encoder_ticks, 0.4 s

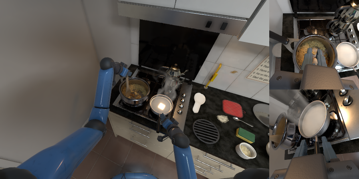R joints -1 -25 125 6 -45 37, 464 -196 200, 82 8 -57, -32 -76 -56, 42. L joints -9 35 91 21 -87 -25, 710 42 365, 53 -43 -73, -64 -77 0, 14. Torso joints 839. Base. Head 0 50. Camera 109 1 911, 64 0 -77, 0 -100 0
2042,1766,3470,2112,1531,2465,42,1950,2442,3078,2282,1063,1763,14,839,0,0,2048,2049,2617

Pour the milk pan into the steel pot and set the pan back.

2041,1767,3470,2111,1531,2466,42,1866,2406,3144,2230,1054,1837,0,839,0,0,2048,2051,2616
